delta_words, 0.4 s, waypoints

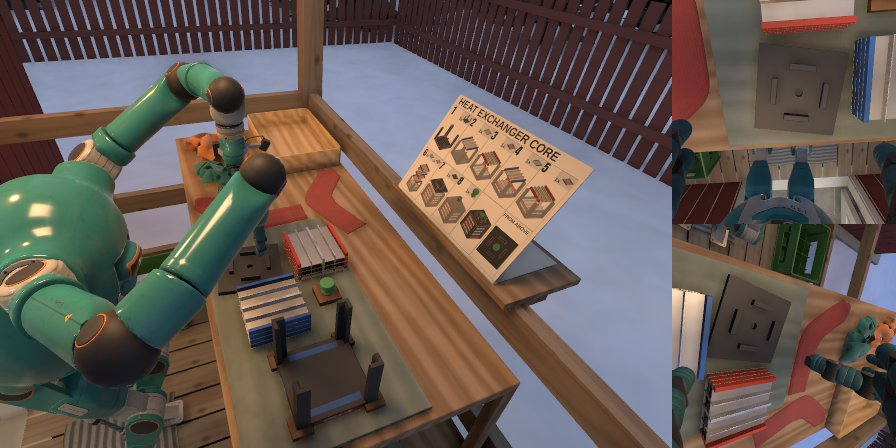R -171 503 649, -31 79 54, -51 -61 60, 126, tips 0 -75 146, 12 74 147, -12 74 147. L -211 525 787, 0 100 0, 26 0 -96, 126, tips 0 75 145, 12 -74 147, -12 -74 147. Camera 770, 3 61 79, 100 -4 0

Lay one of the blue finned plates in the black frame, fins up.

R right 33 down 38 near 33 tipnear 26 cw 10 tipright 8t500500500i500500500m500500500 L right 0
